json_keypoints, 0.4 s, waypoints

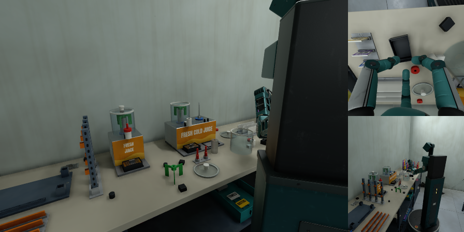R 625 -61 101, 4 1 -100, -24 97 0, 31, tips 0 -24 152, 20 12 152, -21 12 153. Base. Camera -463 189 452, 92 32 -24, 32 -95 -4
{"arm": {"points": [620.4, -62.2, 221.0, 631.3, -85.9, 101.1, 619.0, -36.1, 101.1], "thumb": [0.0, -24.4, 152.3], "index": [20.5, 11.8, 152.0], "middle": [-20.6, 11.9, 152.6]}, "base": [0.0, 0.0, 0.000]}

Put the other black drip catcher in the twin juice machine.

{"arm": {"points": [607.2, -62.0, 174.6, 613.5, -87.9, 54.8, 608.5, -36.9, 54.5], "thumb": [0.0, -23.8, 152.5], "index": [19.6, 11.6, 152.0], "middle": [-20.3, 11.9, 152.5]}}
